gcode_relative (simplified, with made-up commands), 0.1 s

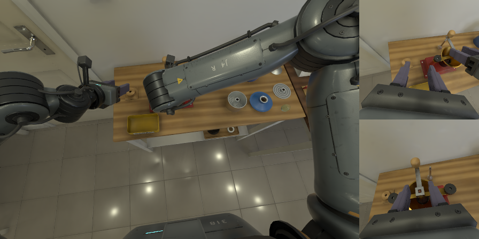R 558 -2 997, 77 0 -63, 0 -100 0, 47. L 515 175 1039, 65 -26 -72, -38 -93 0, 47. Base. Camera 212 -7 1490, 31 -4 -95, -13 -99 0

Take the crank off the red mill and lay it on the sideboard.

T1 G91 G1 X0.0 Y0.0 Z0.0 A0.0 B0.0 C0.0 S6.6
